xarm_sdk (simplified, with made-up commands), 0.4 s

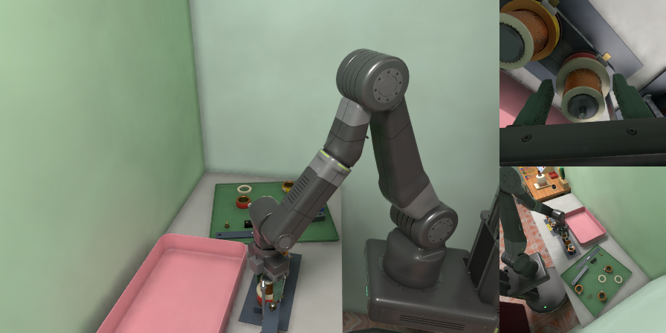R 434 157 76, 0 1 -100, -75 67 0, 66. Base. Camera 313 818 795, 21 -86 -48, -97 -22 -3
arm.set_servo_cartesian([433.5, 157.5, 75.8, 179.9, 0.3, -131.8])
arm.set_gripper_position(507)
base.move(0.0, 0.0, 0.0)

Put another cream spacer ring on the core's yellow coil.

arm.set_servo_cartesian([433.9, 157.6, 97.6, 179.9, 0.3, -131.8])
arm.set_gripper_position(503)
